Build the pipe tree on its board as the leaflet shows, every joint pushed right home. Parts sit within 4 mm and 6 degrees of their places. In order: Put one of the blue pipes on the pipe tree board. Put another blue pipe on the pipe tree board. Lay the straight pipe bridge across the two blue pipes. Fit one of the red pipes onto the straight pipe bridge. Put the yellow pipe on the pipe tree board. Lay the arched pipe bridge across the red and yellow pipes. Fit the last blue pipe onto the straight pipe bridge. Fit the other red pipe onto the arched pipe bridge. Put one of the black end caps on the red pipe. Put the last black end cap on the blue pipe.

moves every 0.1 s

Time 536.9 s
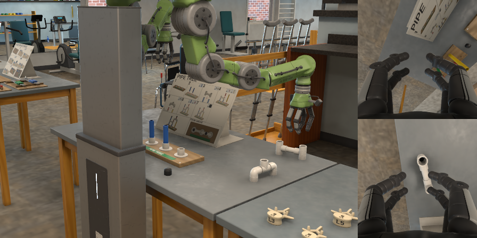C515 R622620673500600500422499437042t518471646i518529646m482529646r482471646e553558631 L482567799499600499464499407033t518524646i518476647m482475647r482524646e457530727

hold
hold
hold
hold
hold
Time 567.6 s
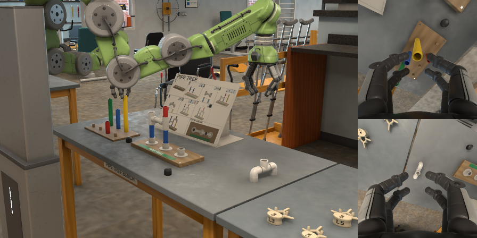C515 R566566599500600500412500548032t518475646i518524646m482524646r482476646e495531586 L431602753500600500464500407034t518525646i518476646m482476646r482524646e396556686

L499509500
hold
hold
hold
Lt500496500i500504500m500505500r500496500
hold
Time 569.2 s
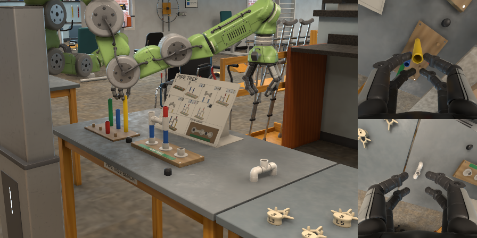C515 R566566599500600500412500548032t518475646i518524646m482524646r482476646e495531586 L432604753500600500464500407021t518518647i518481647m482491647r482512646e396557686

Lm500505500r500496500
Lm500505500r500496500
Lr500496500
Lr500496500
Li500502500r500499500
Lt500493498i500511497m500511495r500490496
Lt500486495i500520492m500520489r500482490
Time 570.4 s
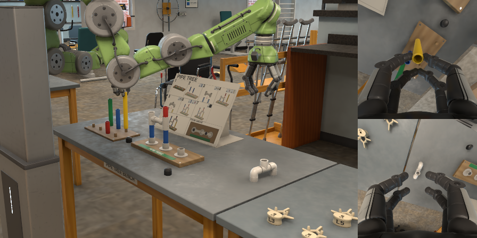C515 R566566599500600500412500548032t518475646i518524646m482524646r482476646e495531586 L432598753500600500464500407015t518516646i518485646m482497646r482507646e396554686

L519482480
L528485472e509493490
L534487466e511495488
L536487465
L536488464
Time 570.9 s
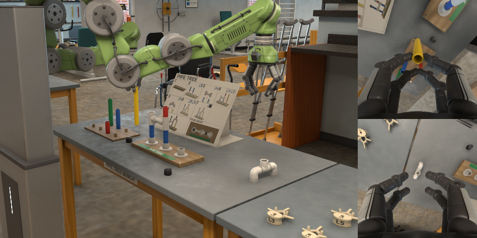C515 R567566598500600500412500548032t518475646i518524646m482524646r482476646e495531586 L448590738500600501464501407015t518516646i518485646m482497646r482507646e401549680

L536489464
L536489464
L535490464e515494492
L534490464e517497493
L535490463e519495493
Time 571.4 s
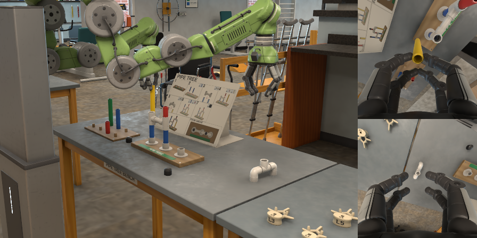C515 R566566598500600500412500548032t518475646i518524646m482524646r482476646e495531586 L468585718499600501464500407015t518516646i518485646m482497646r482507646e408545674

L535489462e519491492
L533489462
L531490461
L529491459
L525493457
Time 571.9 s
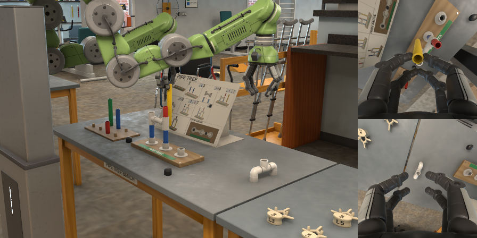C515 R567566598500600500412500548032t518475646i518524646m482524646r482476646e495531586 L487580696499600501465500407015t518516646i518485646m482497646r482507646e418539668

L520496454
L514502452
L508509453e501507483
L503516458e499513485
L501519468
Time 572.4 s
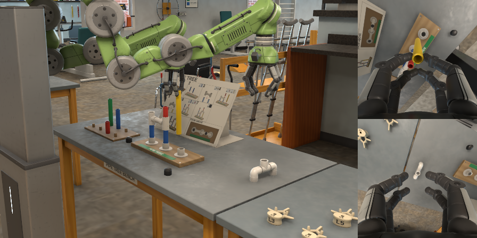C515 R567566598500600500412500548032t518475646i518524646m482524646r482476646e495531586 L495583671500600501464501407015t518516646i518485646m482497646r482507646e421540659

L500518479
L499515489
L498510496
hold
L498500500
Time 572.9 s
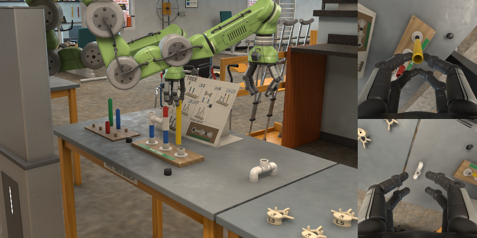C515 R567566598500600500412500548032t518475646i518524646m482524646r482476646e495531587 L495590665500600500464500407015t518516646i518485646m482497646r482507646e420544656

hold
hold
hold
hold
hold
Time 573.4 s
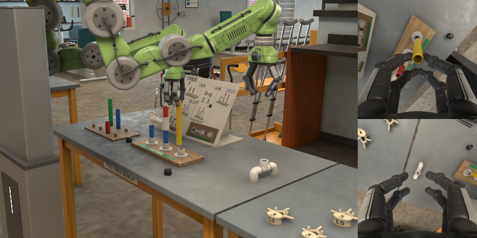C515 R567566598500600500412500548032t518475646i518524646m482524646r482476646e495531586 L495590665500600500464500407015t518516646i518485646m482497646r482507646e420544657

hold
L501504500
L505508499
L504508499
L500507500
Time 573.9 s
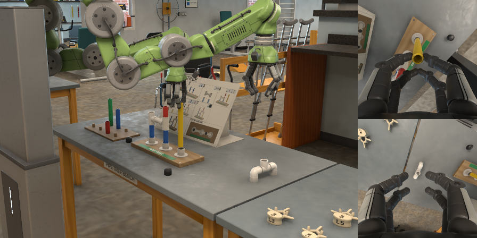C515 R567566598500600500412500548032t518475646i518524646m482524646r482476646e495531587 L497593665499600500464500407015t518516646i518485646m482497646r482507646e421545657

L498507500
L498507500
L498510500
L497515500
L497519501
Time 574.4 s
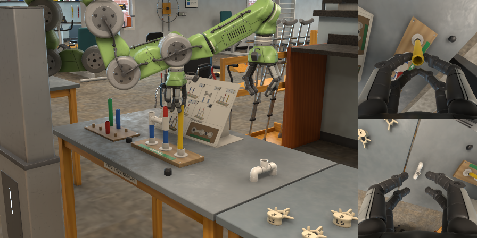C515 R566566598500600500412500548032t518475646i518524646m482524646r482476646e495531587 L497598665500600500464500407015t518516646i518485646m482497646r482507646e421548657

L498516501
L498510501
hold
L497502500
hold
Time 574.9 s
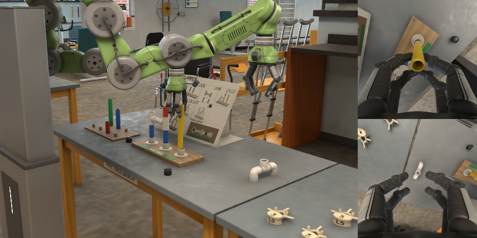C515 R567566598500600500412500548032t518475646i518524646m482524646r482476646e495531587 L497601665500600500464500407014t518516646i518486645m482497646r482507646e420549657

L497501500
L498494500
L498488500
Re501499500 L495486501t500484493i500521491e500497500
L492491502
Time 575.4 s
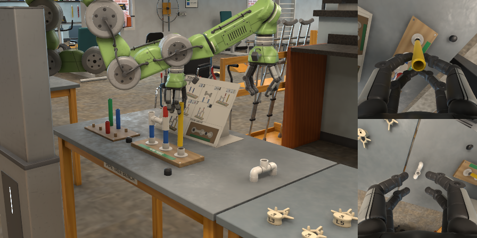C515 R567566598500600500412500548032t518475646i518524646m482524646r482476646e495531587 L496598665500600500464500407014t518516646i518486646m482497646r482507646e420548657

L493495501
hold
Li500524489
hold
hold
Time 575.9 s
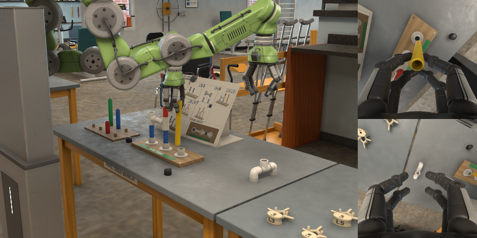C515 R567566598500600500412500548032t518475646i518524646m482524646r482476646e495531586 L495597665500600500464500407015t518516646i518485646m482497646r482507646e419548657

hold
L498499500501500499500
L497499501501500498500
L498499501501500497500
hold
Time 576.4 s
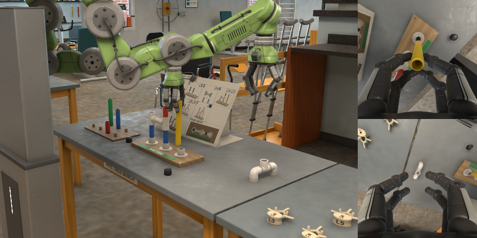C515 R567566598500600500412500548032t518475646i518524646m482524646r482476646e495531586 L495597666502600501465502407015t518516646i518485646m482497646r482507646e418549656

hold
hold
L503504499
L506507498
L504508498
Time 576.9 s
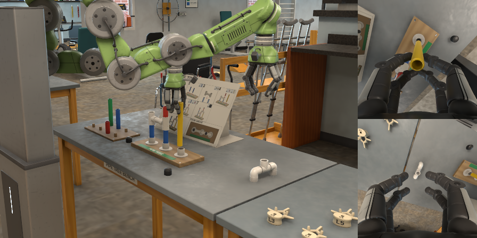C515 R567566598500600500412500548032t518475646i518524646m482524646r482476646e495531586 L497599665502600502464502407015t518516646i518485646m482497646r482507646e419550656

L500507499
L498507499
L498507500
L498510500
L498512500
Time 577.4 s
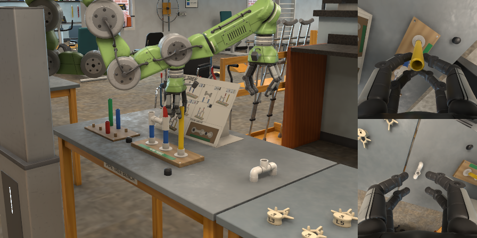C515 R566566598500600500412500548032t518475646i518524646m482524646r482476646e495531586 L497603665502600502464502407015t518516646i518485646m482497646r482507646e419552656

L498513500
L499512501
L499507500
hold
L497503500
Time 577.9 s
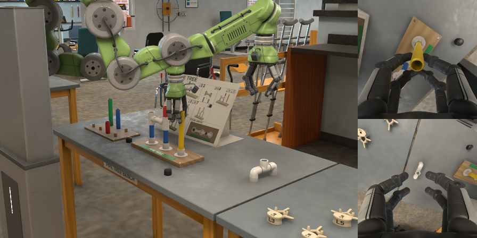C515 R566566598500600500412500548032t518475646i518524646m482524646r482476646e495531586 L497607665503600502465503407015t518516646i518485646m482497646r482507646e419554656

hold
R499501501t500496500i500504500m500504500r500496500 Lt500488495i499518492m500519490r500482491
R501510504500503500500i500505500m500505500r500495500 Lt500496499i500507498m500507497r500494498
R503521507500506500500 L498502500t500501500i500499500m500499500r500501500
R505534511500510500500 Lt500501500i500499500m500499500r500501500
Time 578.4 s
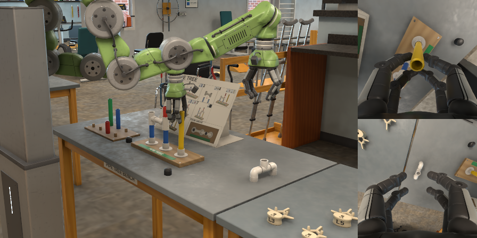C515 R567571600500600500414500552040t518472646i518528647m482528646r482472646e496535587 L497608665503600502465503407017t518517646i518484646m482496647r482508647e419554656

R506543514500513500500e503525506 L498501500t500502500i500498500m500498500r500501500
R507548516500513500500 Lt500502500i500498500m500498500r500502500
R507549517500512499500 L498498500t500506500i500495500m500493500r500507500
R506551516500510498500 L498498500t500510500i500492500m500484500r500515500
R506550516500508498500 L498496500t500507500i500494500m500483500
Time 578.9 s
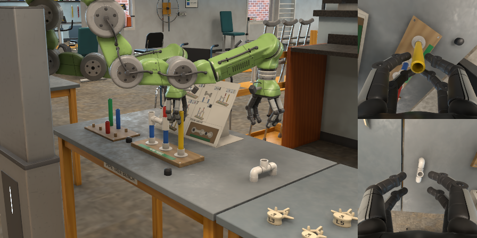C515 R572598608499600499428499569041t518472646i518529647m482529646r482471646e499551591 L497608665503600502464502407029t518523646i518478647m482488647r482515647e419554656

R506550516501507499500 L498488500t500502500i500497500
R506548515501507499500 L498478500t500498500
R505543513500507498500 L499472500
R504535510500507498500 L498471502500500501500
R502524507501505498500e502503502 L492474510499500501500e503489505
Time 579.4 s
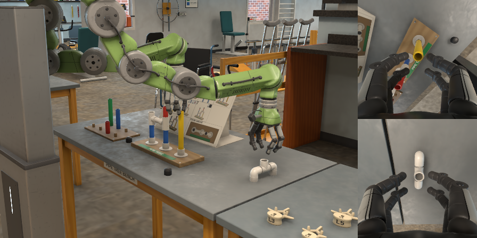C515 R576623615499600499438500578041t518472646i518529647m482529646r482471646e502559595 L497597665503600502464503407034t518525646i518475647m482476647r482524647e419548656

R500515504501504499500e502501501 L485481520499500502500
L478486532
L473489542499500501500
R499498500 L470490546499500501500
Re502498500 L469491546e489503515
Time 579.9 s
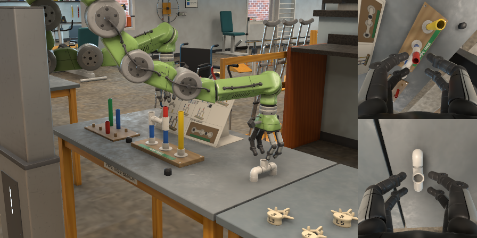C515 R576627616499600500440500580041t518472646i518529647m482529646r482471646e502559595 L486589683501600500464500407033t518525646i518475647m482476647r482524647e413545662

L469492546e489505514
L469493547e489501515
L469492546e491498515
R498499500 L469492546e492498515
L469493546e493497516
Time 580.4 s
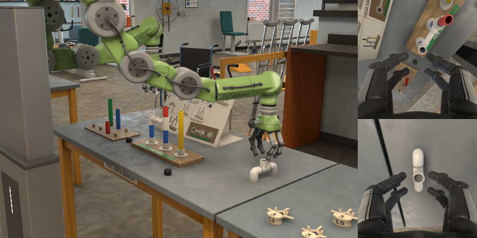C515 R576627616499600500441499580041t518472646i518529647m482529646r482471646e502559595 L470584709501600500464500407033t518525646i518475647m482476647r482524647e407546670

L469492546e495497518
L468492546e495497519
L468492545e496495520
L467492544
L466491544
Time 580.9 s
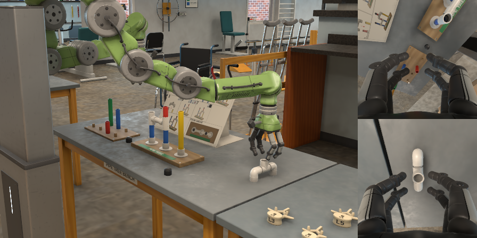C515 R576627616499600500440499580041t518472646i518529647m482529646r482471646e502558595 L453580734501600499464500407033t518525646i518475647m482476647r482524647e403543680

L466489543
L464487540
L461485537
L459483534
L459482532
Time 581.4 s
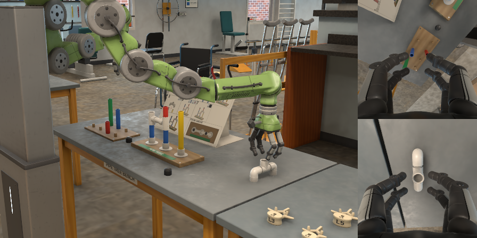C515 R576627617499600500440500580041t518472646i518529647m482529646r482471646e502558595 L433573756501600499464500407033t518525646i518475647m482476647r482524647e399537692

L461483531
L466485528
L472488524
L480492517
L487494511
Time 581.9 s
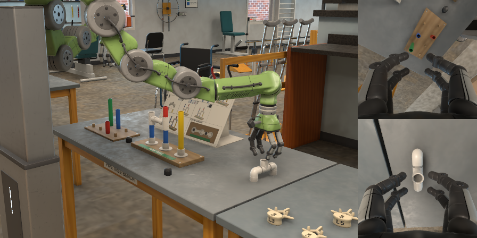C515 R576627617499600500440500580041t518472646i518529647m482529646r482471646e502558595 L416567770501600499464500407033t518525646i518475647m482476647r482524647e394531701

L493496504
hold
hold
L500499499
hold
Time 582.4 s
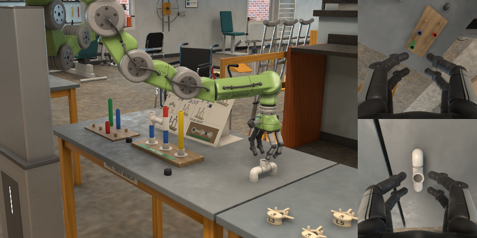C515 R576627616499600500440500580041t518472646i518529647m482529646r482471646e502558595 L415566772500600500464500407033t518525646i518475647m482476647r482524647e393530702

R499501500
R498508500
R497515500500501499500
R498520499
R499522499
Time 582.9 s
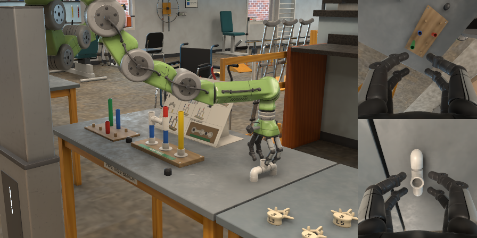C515 R576633617500600500441500581041t518472646i518529647m482529646r482471646e502560595 L415566772500600500464500407033t518525646i518475647m482476647r482524647e393530702

R499519499
R499514499
R499507499
R499501499
hold
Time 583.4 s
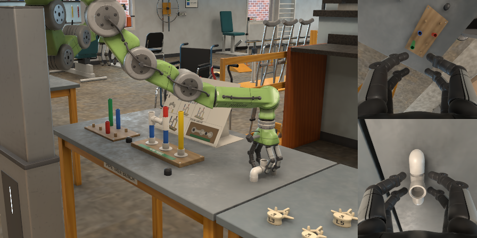C515 R576640617500600500441500581041t518472646i518529647m482529646r482471646e503560595 L415566772500600500464500407033t518525646i518475647m482476647r482524647e393530702

hold
hold
hold
Rt500504500i500495500m500496500r500504500
hold
Ri500495500r500504500
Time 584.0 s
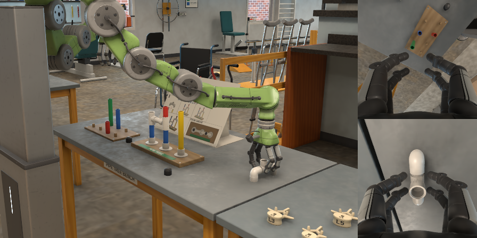C515 R576640617500600500441500581035t518474646i518526647m482526646r482473646e503560595 L415566772500600500464500407033t518525646i518475647m482476647r482524647e393530702

Rt500504500i500495500m500496500r500504500
Ri500495500m500496500r500504500
Rt500503500i500495500r500504500
Rt500503500i500495500m500496500r500504500
Rt500503500i500495500m500496500r500504500
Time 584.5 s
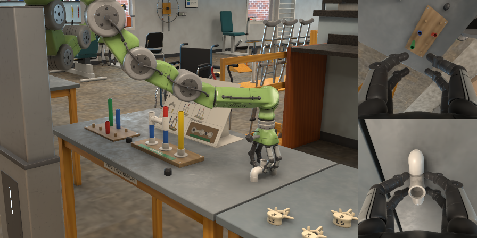C515 R576640617500600500441500581025t518479646i518520647m482521646r482479646e503560595 L415566772500600500464500407033t518525646i518475647m482476647r482524647e393530702

Rt500499501i500500499r500504501
Rt500503499i500493498m500495499r500505499
Rt500513495i500480492m500482493r500518493
Rt500522491i500468485m500471486r500530485
R499494500t500524489i500465482m500467483r500534482
R499484499500501500500i500466482
R499475499500506500500
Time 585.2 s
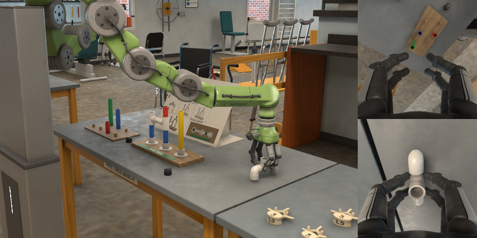C515 R576637617500600500442500581021t518481646i518518646m482518645r482481646e502560595 L415566772500600500464500407033t518525646i518475647m482476647r482524647e393530702

R500468499500513500500
R501463499500517500500
R502461498500518500500
R503461498500518501500
R504460498500519501500
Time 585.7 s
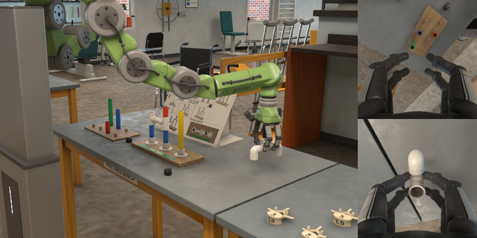C515 R577618616501600500468500595021t518481646i518518646m482518645r482481646e502557595 L415566772500600500464500407033t518525646i518475647m482476647r482524647e393530702

R505460498500519501500
R505460498500519500500
R504460497500519500500
R504460497500519501500
R504460498500519501500
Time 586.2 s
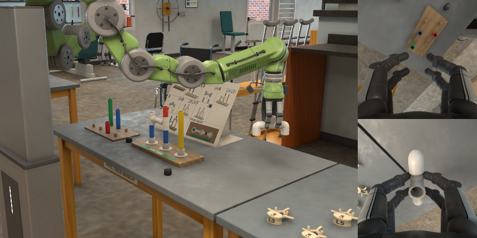C515 R580598615501600500500500600021t518481646i518518646m482518645r482481646e506548595 L415566772500600500464500407033t518525646i518475647m482476647r482524647e393530702

R504460498500518500500
R504460497500518500500
R505458497500518501500
R504461497500517501500
R503466498500515500500
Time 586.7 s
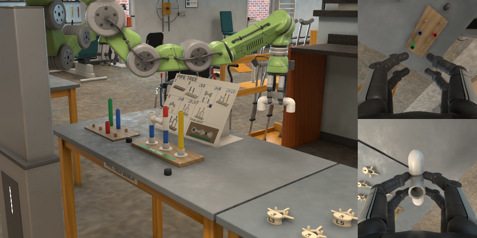C515 R583575615500600500537500593021t518481646i518518646m482518645r482481646e511535596 L415566772500600500464500407033t518525646i518475647m482476647r482524647e393530702

R502473498500511500500
R501480499500507500500
R500488499500504500500
R499495499
hold
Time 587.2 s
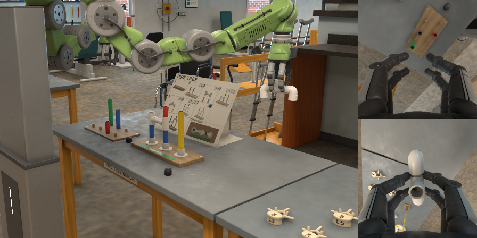C515 R584566614500600500549500587021t518481646i518518646m482518645r482481646e513528596 L415566772500600500464500407033t518525646i518475647m482476647r482524647e393530702

hold
B500502500
B499507500
B497515500
B495523500
B494531500
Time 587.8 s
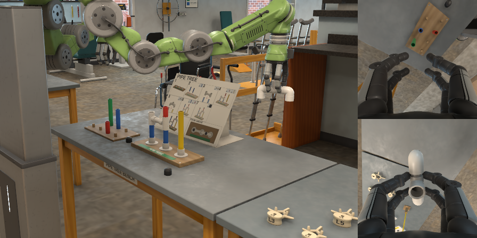C515 R581567617500600500549500587021t518481646i518518646m482518645r482481646e508528599 L411565775500600500464500407033t518525646i518475647m482476647r482524647e388530706

B492538500
B491545500
B490550499
B490554499
B489558500
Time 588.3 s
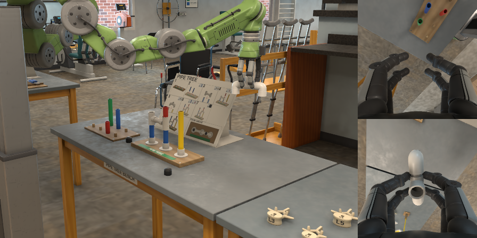C515 R559566633500600500549500587021t518481646i518518646m482518645r482481646e488528615 L390566791500600500464500407033t518525646i518475647m482476647r482524647e368530722

B488561500
B488562499
B488562500
B488563500
B488562500
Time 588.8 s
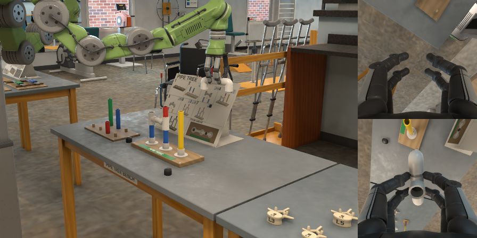C515 R532566654500600500549500587021t518481646i518518646m482518645r482481646e461528636 L363566812500600500464500407033t518525646i518475647m482476647r482524647e341530743

R499499499 B488559499
B489555500
B490550500
B491544500
B493539499
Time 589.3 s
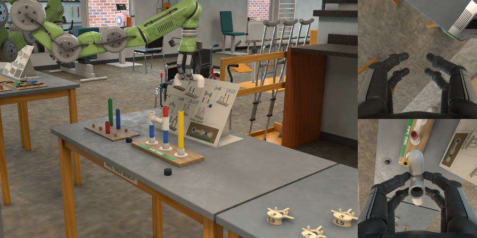C515 R508566673500600500549500587021t518481646i518518646m482518645r482481646e437528654 L339566831501600500464500407033t518525646i518475647m482476647r482524647e318530761

B494532500
B495525500
B497517500
B498509500
hold
